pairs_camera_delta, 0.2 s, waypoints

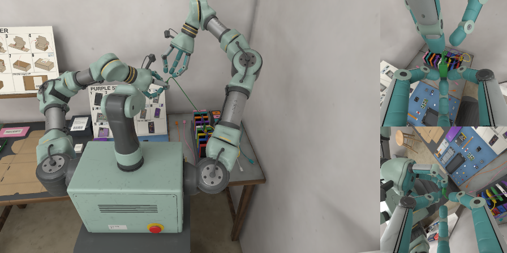R -74 -216 964, -44 83 34, 81 20 55, 24, tips 0 -20 147, 17 10 146, -18 10 147. L -103 -154 990, 69 18 70, 70 9 -71, 12, tips 0 16 133, 14 -9 133, -8 -5 129. Base. Camera 1002, 2 -75 -66

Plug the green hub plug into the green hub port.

R: position x=+0 y=+0 z=+0 rotation rx=+0.0 ry=+0.5 rz=+0.1 grip=+1 thumb thumb_x=+0 thumb_y=+1 thumb_z=+0 index index_x=+1 index_y=+0 index_z=-1 middle middle_x=+0 middle_y=+0 middle_z=+0 | L: position x=+1 y=+0 z=-1 grip=-12 thumb thumb_x=+0 thumb_y=-4 thumb_z=-2 index index_x=-6 index_y=+7 index_z=-5 middle middle_x=+2 middle_y=+1 middle_z=-1 | base forward=+0 left=+0 turn_left=+0.1
